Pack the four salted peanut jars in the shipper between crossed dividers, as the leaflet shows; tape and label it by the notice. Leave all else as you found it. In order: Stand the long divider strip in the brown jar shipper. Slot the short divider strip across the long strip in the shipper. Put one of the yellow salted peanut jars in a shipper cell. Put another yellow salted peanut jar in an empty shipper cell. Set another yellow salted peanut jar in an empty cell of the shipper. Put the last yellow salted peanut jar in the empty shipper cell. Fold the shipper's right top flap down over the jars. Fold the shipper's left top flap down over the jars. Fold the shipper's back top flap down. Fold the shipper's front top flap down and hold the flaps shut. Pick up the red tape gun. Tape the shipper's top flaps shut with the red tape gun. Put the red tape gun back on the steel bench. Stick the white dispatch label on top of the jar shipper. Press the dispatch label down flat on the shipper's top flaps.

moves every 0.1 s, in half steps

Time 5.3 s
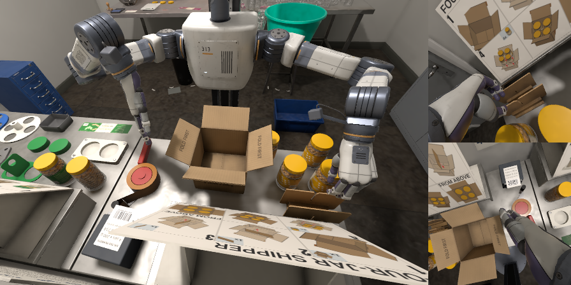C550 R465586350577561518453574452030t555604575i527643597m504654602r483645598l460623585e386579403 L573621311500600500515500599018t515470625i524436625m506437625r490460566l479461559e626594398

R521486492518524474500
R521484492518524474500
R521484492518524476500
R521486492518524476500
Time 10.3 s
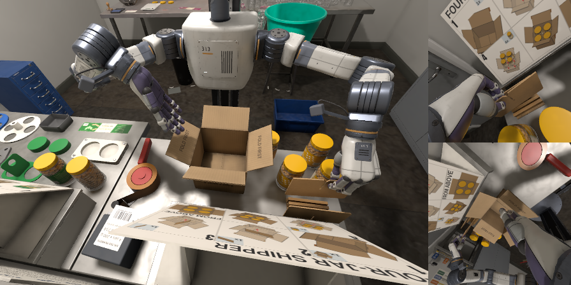C550 R479576345598514486486599502030t555604575i527643597m504654602r483645598l460623585e386585402 L573614310500600500515500599000t515460624i523446625m506447625r490459557l479459552e625592397

L500380500
L498380500r500498499l500499499
L496382501e474456470
L476402513e472456471
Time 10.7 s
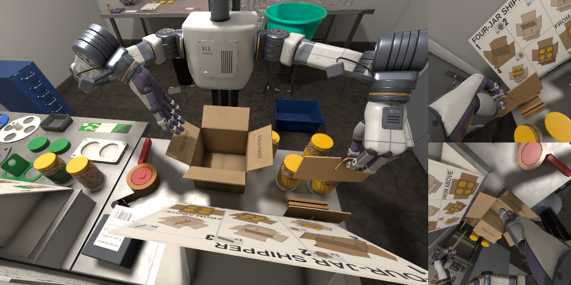C550 R479575344598514486486599502030t555604575i527643597m504654602r483645598l460623585e386585402 L572590311500600500515500599000t515460624i523446625m506447625r490457556l478458551e621585391

L443434531e475466476
L413468546
L400488553
L396498556
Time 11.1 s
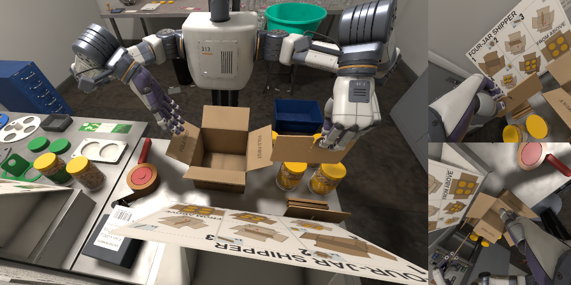C550 R478576345598514486486599502030t555604575i527643597m504654602r483645598l460623585e386585402 L555583320500600500515500599000t515460624i523446625m506447625r490457556l478458550e616580386

L396500556
L396502556
L396502556
L394500556e445476463
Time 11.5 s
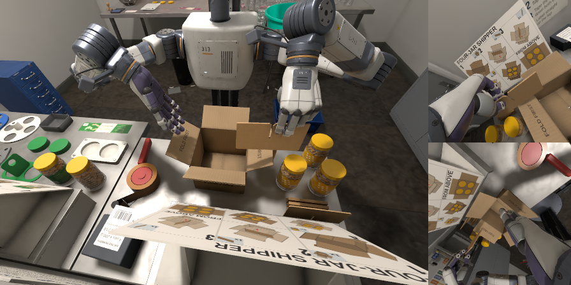C550 R479576345598514486486599502030t555604575i527643597m504654602r483645598l460623585e386585402 L533584331500600500515500599000t515460624i523446625m506447625r490457556l478458550e607578379

L394500556e442454470
L394500556t501486494i500505498e443444476
L396500556e435438479
L409514549e445444488
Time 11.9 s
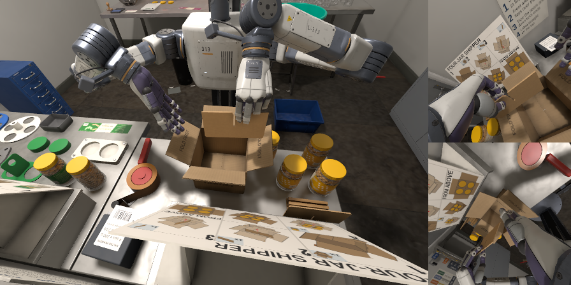C550 R478576345598514486486599502030t555604575i527643597m504654602r483645598l460623585e386585402 L512584343500600500515500599000t516460624i524446625m506447625r490457556l478458550e595568374

L435540534e464472490
L463558519
L485566509
L498554502
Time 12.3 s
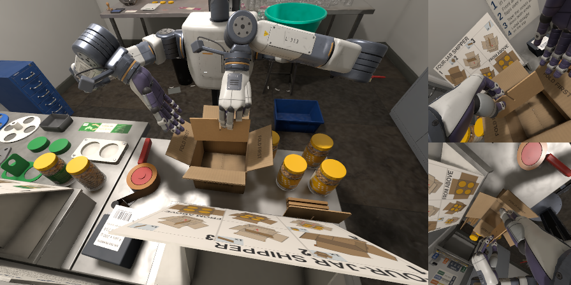C550 R479576345598514486486599502030t555604575i527643597m504654602r483645598l460623585e386585402 L505595346500600500515500599000t516460624i524446625m506447625r490457556l478458550e590566371

L502530500
L500508500
hold
hold
hold
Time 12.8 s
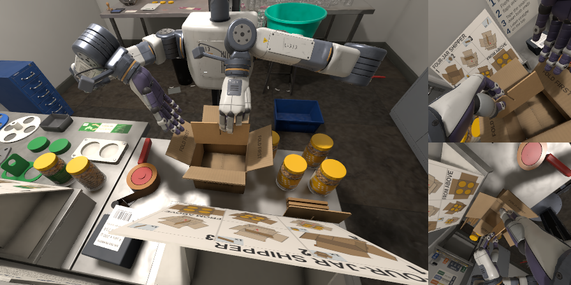C550 R478576345598514486486599502030t555604575i527643597m504654602r483645598l460623585e386585402 L505598346500600500515500599000t516460624i524446625m506447625r490457556l478458550e590569371

L500508500494506501500
L500518500490512500500
L500526500490510500500
L500530498494506501500
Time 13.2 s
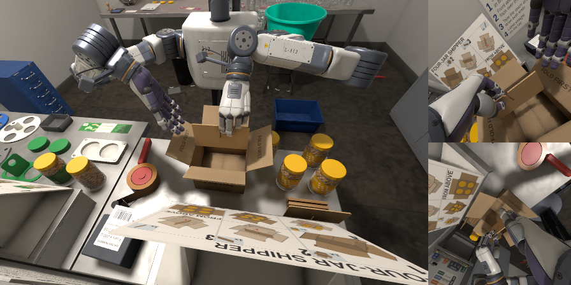C550 R479576345598514486486599502030t555604575i527643597m504654602r483645598l460623585e386585402 L505601346500600494521506598000t516460624i524446625m506447625r490457556l478458550e592571371

L500538500
L500546500
L500560500e504524499
R504504499 L500572500
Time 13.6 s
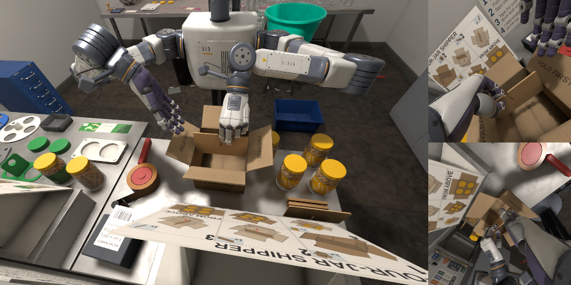C550 R478576345598514486486599502030t555604575i527643597m504654602r483645598l460623585e386585402 L505612346499600494521506598000t516460624i524446625m506447625r490457556l478458550e594576371

R516524497 L500578500
R530548497 L500578500
R538562495 L500578500
R540568495 L500574500
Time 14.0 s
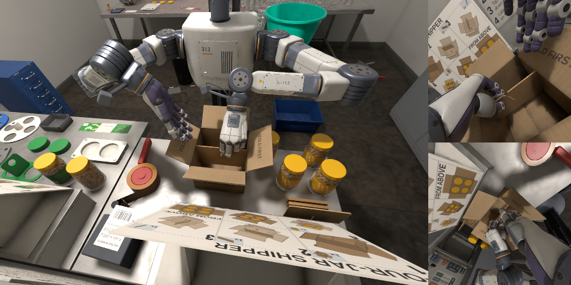C550 R484583344598514486486599502030t555604575i527643597m504654602r483645598l460623585e388589401 L505626346499600494521506598000t516460624i524446625m506447625r490457556l478458550e594584371

R542570494 L500556500e502524500
R542568494 L502536500
R540564495e513524492 L502522500
R536562496e509520494 L500518500
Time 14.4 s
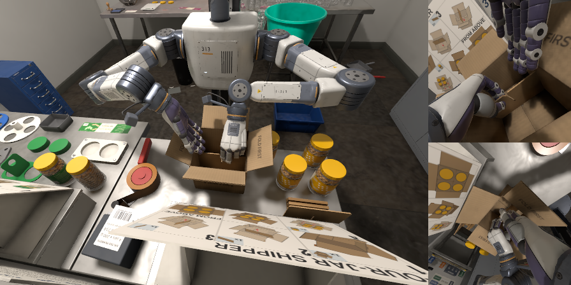C550 R492597343598514486486599502030t555604575i527643597m504654602r483645598l460623585e390595399 L505635346499600494521506597000t516460624i524446625m506447625r490457556l478458550e595588371

R526554495e508520497
R514546497
R508538499 L500504500
R506536499
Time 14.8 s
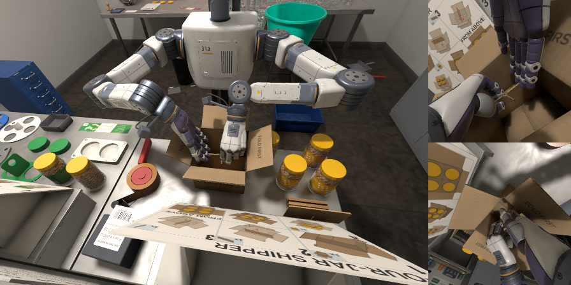C550 R496608342598514486486599502030t555604575i527643597m504654602r483645598l460623585e392599399 L505636346499600494521506597000t515460624i524446625m506447625r490457556l478458550e595589371

R504524499
hold
R500502500
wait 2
Lt501493498i499503499m499504498
Lt499500500i500501500m500501500
Lt500502500i500498500m500498500
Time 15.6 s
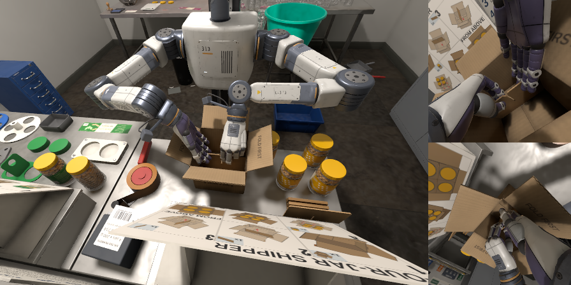C550 R497610342598514486486599502030t555604575i527643597m504653602r483645598l460623585e392601399 L505636346499600494521506597000t515461624i524446625m506447625r490457556l478458550e595589371

Lt500504500i500496500m500496500
L500502500t500504500i500495500m500495500
Lt500503500i500497500m500495500
Li500498500r500501502l500501501
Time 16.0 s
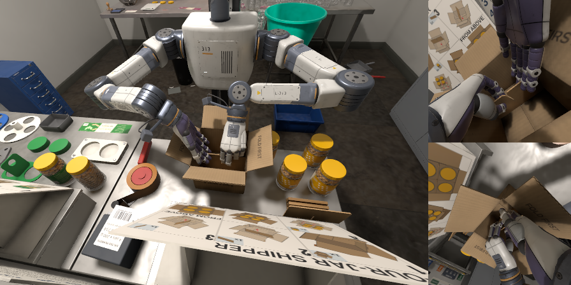C550 R497610342598514486486599502030t555604575i527643597m504653602r483645598l460623585e392601399 L505636346499600494521506598008t515465624i524441625m506443625r490457556l478458550e595589371

Lt500501500m500498500r500502506l501502505
L500498500r500501505l501503505
L500496500t500501500r500501503l501501505
L500484500r500502503l500500504
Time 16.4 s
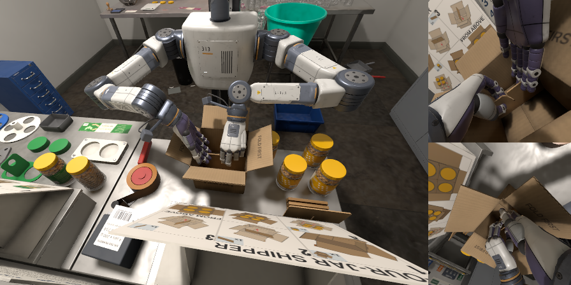C550 R497610342598514486486599502030t555604575i527643597m504653602r483645598l460623585e392601399 L505636346499600494521506598011t515466624i524440625m506440625r490459561l479461556e595589371

L500464500r500502503
L500438500r500500502l500500502
L500412500r500500502
L500396500e492444501
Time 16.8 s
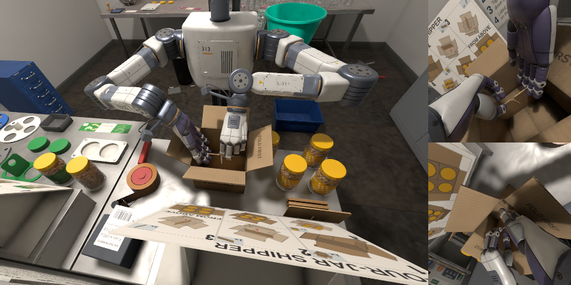C550 R497610342598514486486599502030t555604575i527643597m504653602r483645598l460623585e392601399 L505627346499600494521506598012t515466624i524440625m506440625r490460564l479461559e595583371

L502388500r500500502e495436505
L518400489
L549426469500498500500
L578456451
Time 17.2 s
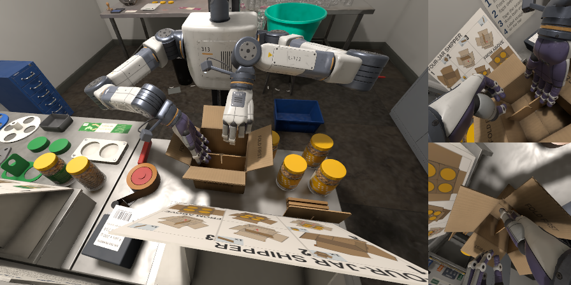C550 R496610342598514486486599502030t555604575i527643597m504653602r483645598l460623585e392601399 L509604343499600494521506598012t515466624i524440625m506440625r490460566l479461559e597574374

L593480442500498500500
L598492437500496500500
L598496437498496500500e564514547
L599498439e558510548
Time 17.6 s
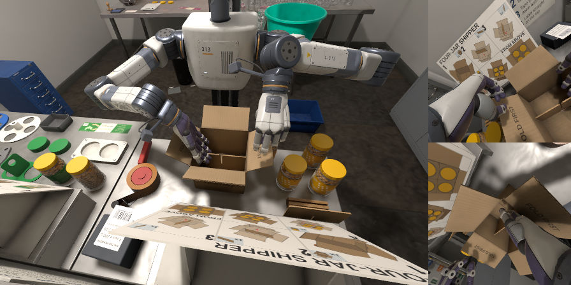C550 R497610342598514486486599502030t555604575i527643597m504653602r483645598l460623585e392601399 L526601333499600494519506598012t515466624i524440625m506440625r490460566l479461559e611577383

L599498439498498500500
L599496439498496500500
L598496437
L599496439498496500500
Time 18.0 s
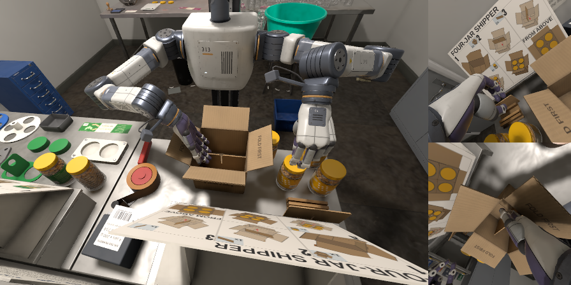C550 R497610342598514486486599502030t555604575i527643597m504653602r483645598l460623585e392601399 L547601320499600493517507598012t515466624i524440625m506440625r490460566l479461559e620579391

L597496440
L591506441498498500500
L581526443498498500500e513506516
L558550451e510512512
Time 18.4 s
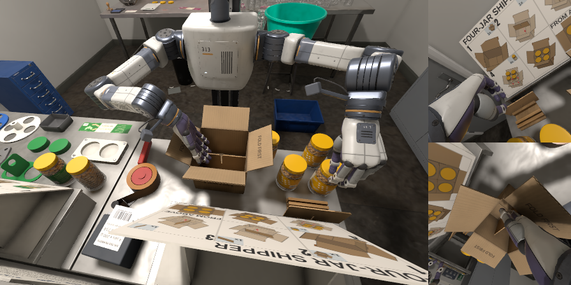C550 R497610342598514486486599502030t555604575i527643597m504653602r483645598l460623585e392601399 L568603306499600492515508599012t515466624i524440625m506440625r490460566l479461559e623582395

L530566464
L509576474
L500576480
L497560486
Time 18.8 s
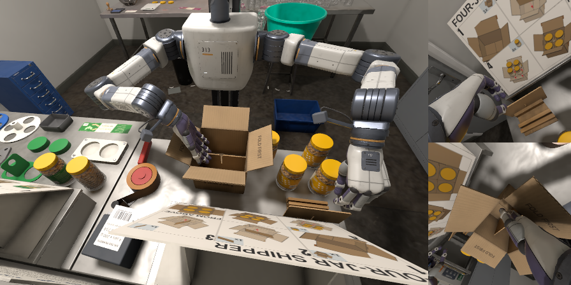C550 R496610342598514486486599502030t555604575i527643597m504653602r483645598l460623585e392601399 L572617300499600492515508599012t515466624i524440625m506440625r490460566l479461559e624586395

L497530494
L500508498
L500500500
hold
hold
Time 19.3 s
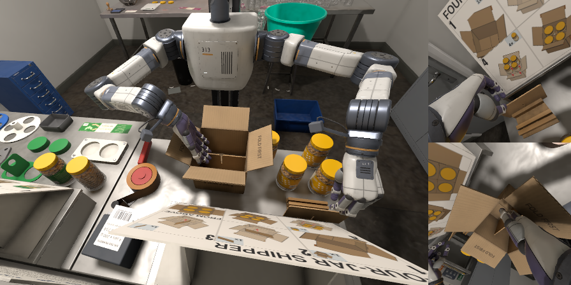C550 R497610342598514486486599502030t555604575i527643597m504653602r483645598l460623585e392601399 L572621299499600492515508599012t515466624i524440625m506440625r490460566l479461559e623587395

L500516498
L500530498
L500538498
L500536498
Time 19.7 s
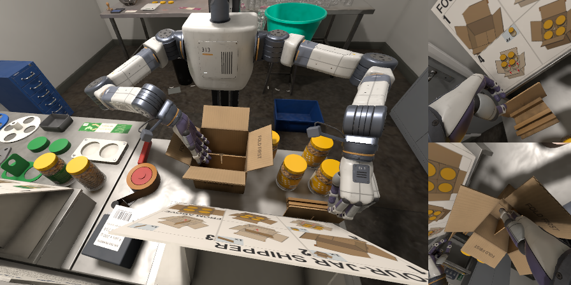C550 R497610342598514486486599502030t555604575i527643597m504653602r483645598l460623585e392601399 L571626299499600492515508599012t515466624i524440625m506440625r490460566l479461559e623589395

L500532498
L500528500
L500526500
L500522500t500496500i499504500m500505500
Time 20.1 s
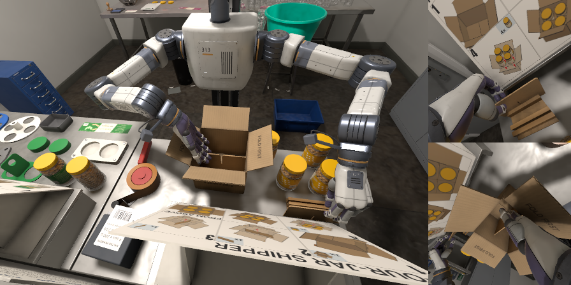C550 R497610342598514486486599502030t555604575i527643597m504653602r483645598l460623585e392601399 L571632299499600492515508599012t515466624i524440625m506440625r490460566l479461559e624591395

L500514498
Lt500496500i500504500m500505500
L500500498t500496500i500504500m500505500
Lt500496500i500504500m500505500
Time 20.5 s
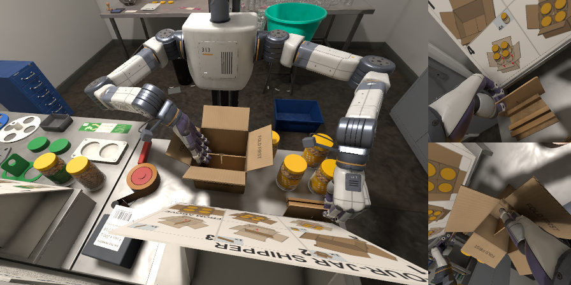C550 R497610342598514486486599502030t555604575i527643597m504653602r483645598l460623585e392601399 L571633298499600492515508599002t515462624i524445625m506446626r490460566l479461559e623591395

L500500498t500501500i500505500m500501500
L500500498t500495498i499501499m500502498r500499499
Lt501489496i499503498m499504497r500500497l500500498
Lt501484494i499504497m499506496l501500497
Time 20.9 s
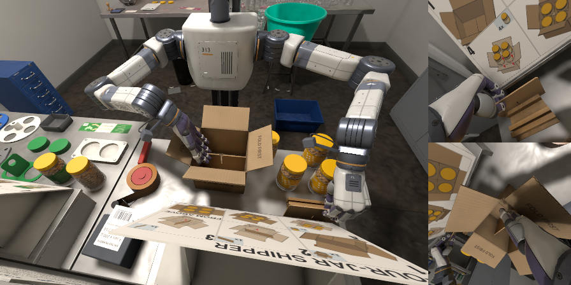C550 R497610342598514486486599502030t555604575i527643597m504653602r483645598l460623585e392601399 L571633298499600492515508599000t515461624i523447625m506447625r490460565l479461559e623591394

Lt501486495i499505498r500500497
Lm500507497r500500497l501499498
Lr500500497l500500498
L500490498r500500497l500500498
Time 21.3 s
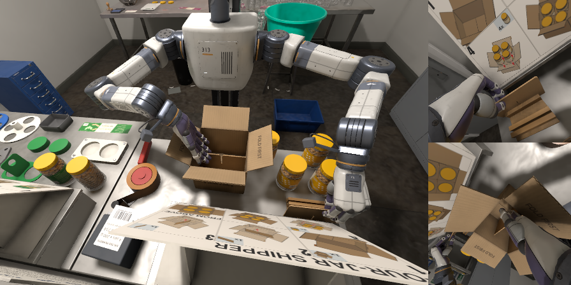C550 R497610342598514486486599502030t555604575i527643597m504653602r483645598l460623585e392601399 L571633298499600492515508599000t515460624i524447625m507447625r491460561l479460555e623591394

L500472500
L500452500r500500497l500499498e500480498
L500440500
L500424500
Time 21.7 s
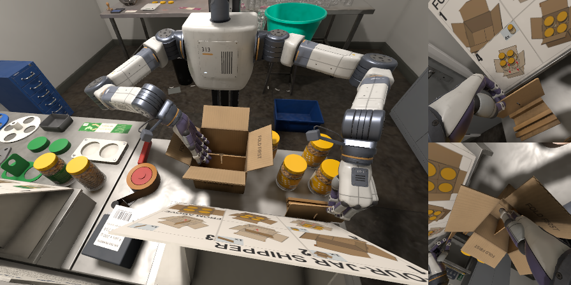C550 R497610342598514486486599502030t555604575i527643597m504653602r483645598l460623585e392601399 L571625298499600492515509599000t515460624i524446625m507447625r491460558l479460553e623588394

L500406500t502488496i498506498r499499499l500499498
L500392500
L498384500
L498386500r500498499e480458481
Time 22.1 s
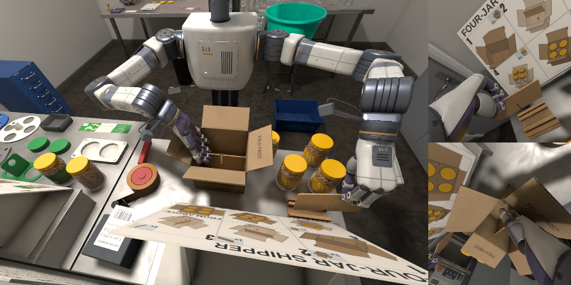C550 R497610342598514486486599502030t555604575i527643597m504653602r483645598l460623585e392601399 L571604298499600491515509599000t515460624i523446625m507447625r490459557l478459551e621583392

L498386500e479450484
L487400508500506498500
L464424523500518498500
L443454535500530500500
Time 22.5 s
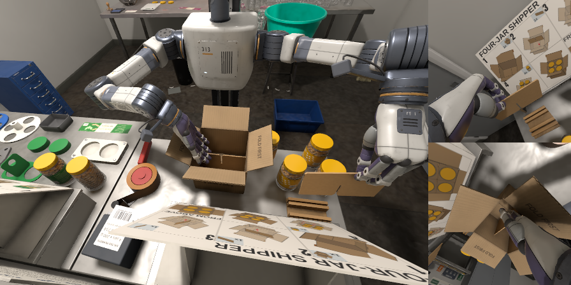C550 R497610342598514486486599502030t555604575i527643597m504653602r483645598l460623585e392601399 L568584300499600491520509598000t515460624i523446625m507447625r490458556l478459551e617574389

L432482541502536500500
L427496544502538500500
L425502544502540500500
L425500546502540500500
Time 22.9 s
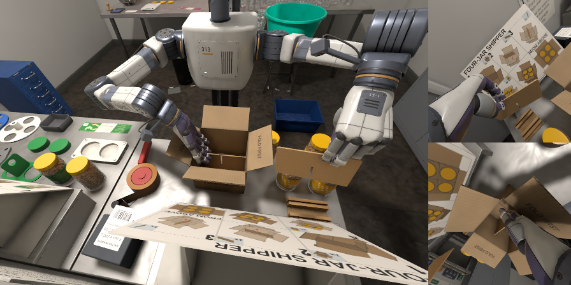C550 R497610342598514486486599502030t555604575i527643597m504653602r483645598l460623585e392601399 L553582309497600493545508589000t515460624i523446625m507447625r490458556l478459551e615574387

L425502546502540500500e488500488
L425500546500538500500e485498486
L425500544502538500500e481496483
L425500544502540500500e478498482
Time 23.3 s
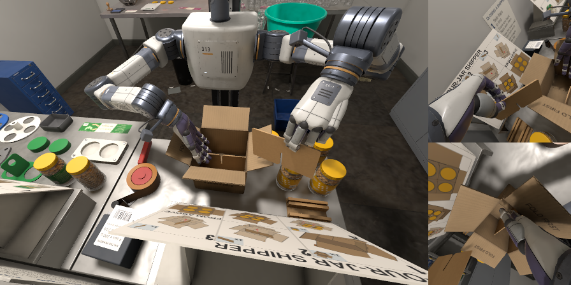C550 R497610342598514486486599502030t555604575i527643597m504653602r483645598l460623585e392601399 L538582318496600494568507573000t515460624i523446625m507447625r490458556l478459551e612574384

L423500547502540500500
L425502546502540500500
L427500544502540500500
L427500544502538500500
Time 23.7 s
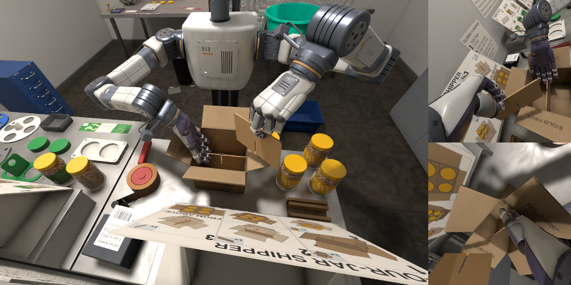C550 R497610342598514486486599502030t555604575i527643597m504653602r483645598l460623585e392601399 L522582328496600496586506551000t515460624i523446625m507447625r490458556l478459551e606574379

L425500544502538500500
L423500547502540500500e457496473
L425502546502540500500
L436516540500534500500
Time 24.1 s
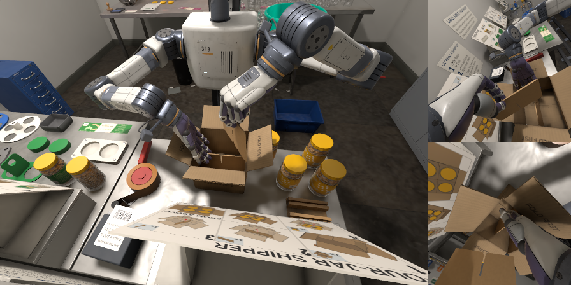C550 R497610342598514486486599502030t555604575i527643597m504653602r483645598l460623585e392601399 L507582337496600498597505525000t515460624i523446625m507447625r490458556l478459551e597574373

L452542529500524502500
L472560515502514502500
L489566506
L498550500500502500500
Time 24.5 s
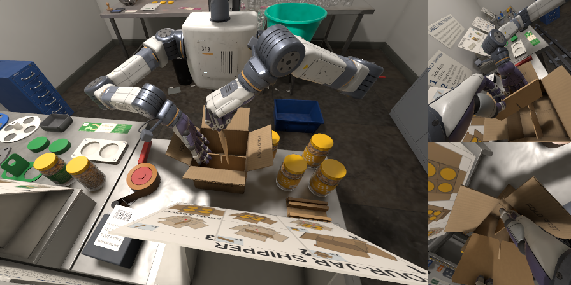C550 R497610342598514486486599502030t555604575i527643597m504653602r483645598l460623585e392601399 L500591341495600500599505514000t515460624i523446625m507447625r490458556l478459551e594579371

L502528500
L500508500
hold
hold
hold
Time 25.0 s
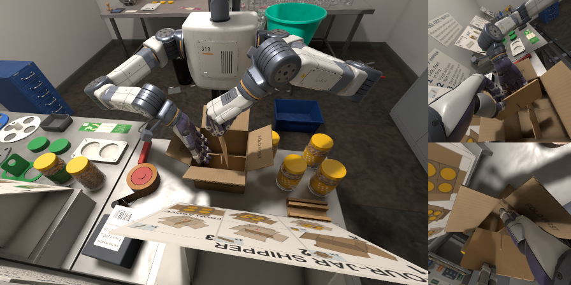C550 R497610342598514486486599502030t555604575i527643597m504653602r483645598l460623585e392601399 L500596341495600499599505513000t515460624i523446625m507447625r490458556l478459551e595581371

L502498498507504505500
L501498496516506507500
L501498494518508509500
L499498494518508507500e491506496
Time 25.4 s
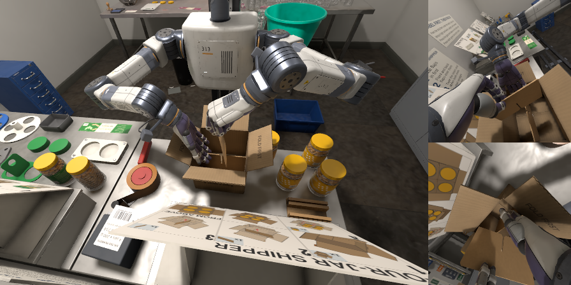C550 R497610342598514486486599502030t555604575i527643597m504653602r483645598l460623585e392601399 L500595341491599508599508510000t515460624i523446625m507447625r490458556l478459551e594583371

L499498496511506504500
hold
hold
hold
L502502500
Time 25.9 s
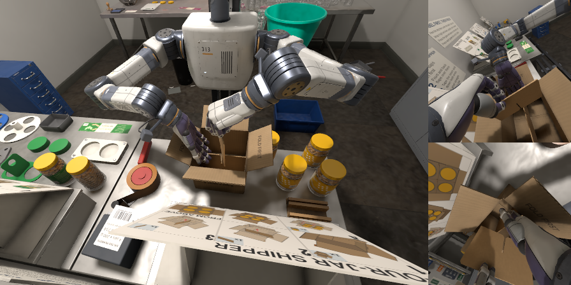C550 R497610342598514486486599502030t555604575i527643597m504653602r483645598l460623585e392601399 L500595340490599513599509508000t515460624i523446625m507447625r490458556l478459551e593584370

L502506500500500502500t501488496r500499499
L502516500
L500524500
L500526498502504500500
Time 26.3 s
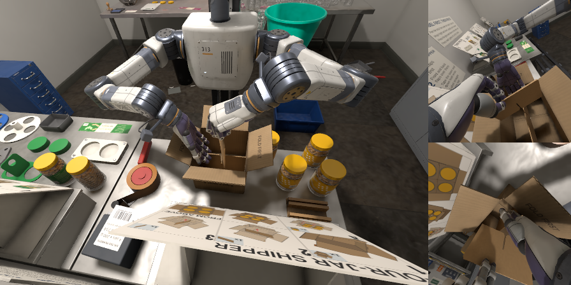C550 R497610342598514486486599502030t555604575i527643597m504653602r483645598l460623585e392601399 L500598340489599513599510508000t515460624i523446625m507447625r490457556l478459551e594585371

L498524498500510500500
L494520499500520500500
L492518499500526500500
L492516499500530500500
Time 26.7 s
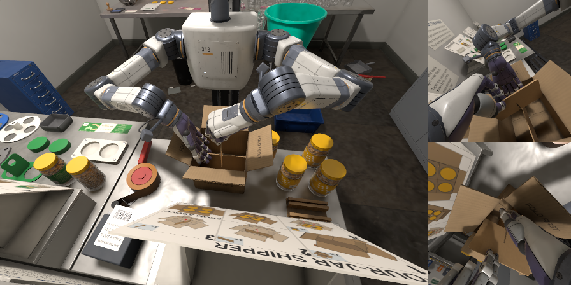C550 R497610342598514486486599502030t555604575i527643597m504653602r483645598l460623585e392601399 L499602340490598514599510498000t515460624i523446625m507447625r490457556l478459551e591588369

L494516501500528500500
L496518501500520500500
L498520500500512500500
L498522500
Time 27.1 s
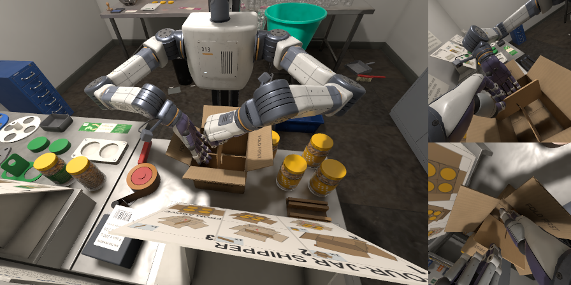C550 R497610342598514486486599502030t555604575i527643597m504653602r483645598l460623585e392601399 L498606340493598516598510481000t515460624i523446625m507447625r490457556l478459551e587591368

L498526500
L500532500e507508503
L500534500
L502536500
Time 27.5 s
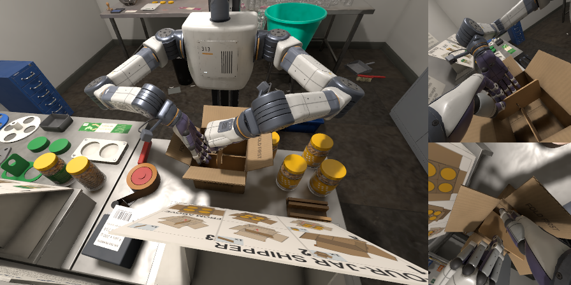C550 R497610342598514486486599502030t555604575i527643597m504653602r483645598l460623585e392601399 L498612340493598516597510480000t515460624i523446625m507447625r490457556l478459551e588593368

L500538500
L500534500
L500528500
L500522500
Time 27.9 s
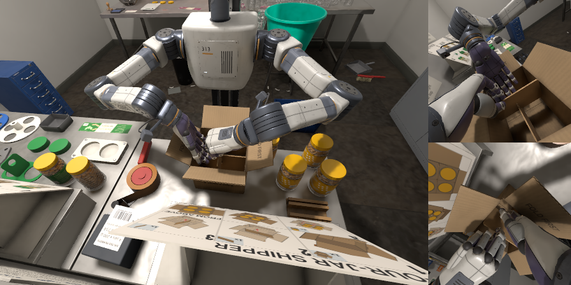C550 R497610342598514486486599502030t555604575i527643597m504653602r483645598l460623585e392601399 L498618340493598516597510480000t515460624i523446625m507447625r490457556l478459551e589597369

R500496500 L500520500
R494482501 L500520500
R488464502 L500520500
R476442504 L500526500
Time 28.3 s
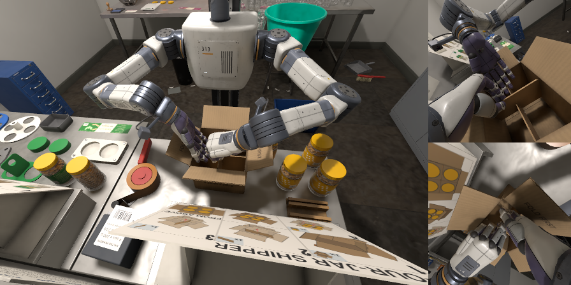C550 R495607342598514486486599502030t555604575i527643597m504653602r483645598l460623585e391599399 L498623340493598516597510480000t515460624i523446625m507447625r490457556l478459551e589599369

R466426504 L500530500
R458412506 L500532500
R454406506 L500532500
R454410506 L500528500
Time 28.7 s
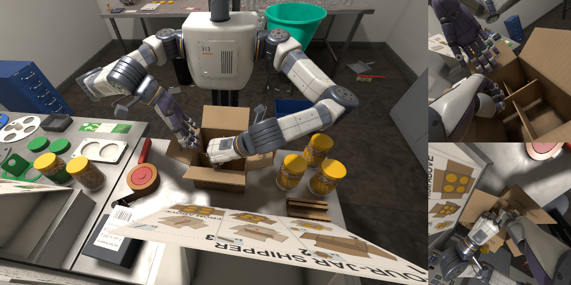C550 R487590343598514485486599502030t555604575i527643597m504653602r483645598l460623585e388591400 L498630340493598516597510480000t515460624i523446625m507447625r490457556l478459551e590602370

R463424507 L500520500
R476454504 L500514500
L500508500
R500498500
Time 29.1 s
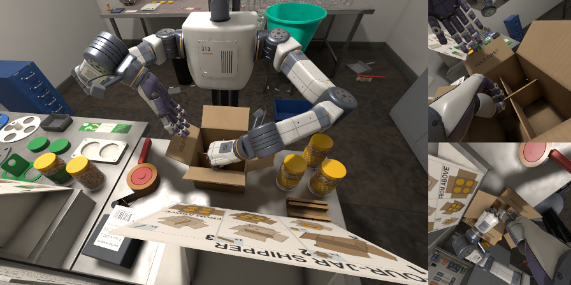C550 R482579344598514486486599502030t555604575i527643597m504653602r483645598l460623585e387587402 L498632340493599516597510480000t515460624i523446625m507447625r490457556l478459551e590604370

hold
hold
hold
R488504502491494506500 Lt500494498i500503499m499503498
R477508506482488513500 Lt500499500i500501500m500501500
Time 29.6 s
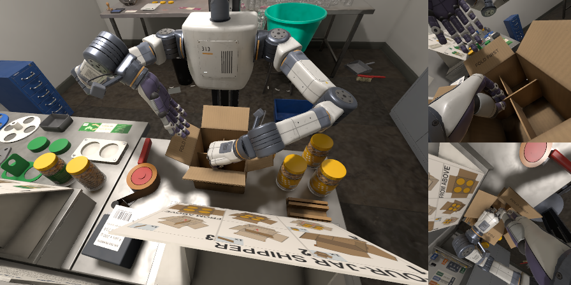C550 R481580345598515487485599500030t555604575i527643597m504653602r483645598l460623585e387587402 L498632340493599515597510480000t515460624i523446625m507447625r490457556l478459551e590604371

R468510512477484518500 L500496500t500502500i500498500m500498500
R464512515473482521500 L500488500t500504500i500496500m500496500e499486496
R462512515473480521500 L500466500t500506500i500493500m500492500r500501502l500501502
R462510517473480521500 L500446500m500493500r500502506l500502505
